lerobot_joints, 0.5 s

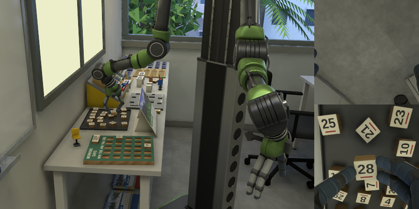R joints 55 -2 74 -17 -107 -25, 219 -465 79, 1 -2 -100, 87 -49 2, 25, tips 0 -22 144, 12 20 146, -12 20 147. L joints 41 32 53 -28 -115 -46, 442 594 234, 0 0 -100, -100 0 0, 126, tips 0 75 145, 12 -74 147, -12 -74 147. Torso joints 840. Base. Camera 1198 956 720, -64 -69 -33, -74 67 3
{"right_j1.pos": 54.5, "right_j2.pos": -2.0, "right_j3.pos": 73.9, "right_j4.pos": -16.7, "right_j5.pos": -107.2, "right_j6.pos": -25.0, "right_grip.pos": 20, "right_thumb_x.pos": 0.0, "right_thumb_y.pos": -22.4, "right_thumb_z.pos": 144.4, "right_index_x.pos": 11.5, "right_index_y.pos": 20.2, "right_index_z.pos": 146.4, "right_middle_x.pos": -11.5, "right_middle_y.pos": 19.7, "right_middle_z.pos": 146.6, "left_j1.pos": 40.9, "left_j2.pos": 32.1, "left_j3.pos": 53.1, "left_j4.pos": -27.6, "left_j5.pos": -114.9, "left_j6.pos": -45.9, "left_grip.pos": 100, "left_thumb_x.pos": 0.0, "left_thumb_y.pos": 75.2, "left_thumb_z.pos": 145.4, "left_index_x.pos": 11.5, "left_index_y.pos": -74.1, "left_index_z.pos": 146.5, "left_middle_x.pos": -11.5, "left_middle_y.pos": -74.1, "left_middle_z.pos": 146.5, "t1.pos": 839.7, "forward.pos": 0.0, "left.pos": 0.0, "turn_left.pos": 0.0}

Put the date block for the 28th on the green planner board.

{"right_j1.pos": 38.0, "right_j2.pos": -10.0, "right_j3.pos": 83.3, "right_j4.pos": 12.9, "right_j5.pos": -108.8, "right_j6.pos": 19.7, "right_grip.pos": 9, "right_thumb_x.pos": 0.0, "right_thumb_y.pos": -12.9, "right_thumb_z.pos": 141.4, "right_index_x.pos": 11.5, "right_index_y.pos": 12.1, "right_index_z.pos": 144.2, "right_middle_x.pos": -11.5, "right_middle_y.pos": 10.6, "right_middle_z.pos": 143.7, "left_j1.pos": 40.8, "left_j2.pos": 32.2, "left_j3.pos": 53.1, "left_j4.pos": -27.6, "left_j5.pos": -114.9, "left_j6.pos": -45.9, "left_grip.pos": 100, "left_thumb_x.pos": 0.0, "left_thumb_y.pos": 75.2, "left_thumb_z.pos": 145.4, "left_index_x.pos": 11.5, "left_index_y.pos": -74.1, "left_index_z.pos": 146.5, "left_middle_x.pos": -11.5, "left_middle_y.pos": -74.1, "left_middle_z.pos": 146.5, "t1.pos": 839.7, "forward.pos": 0.0, "left.pos": 0.0, "turn_left.pos": 0.0}
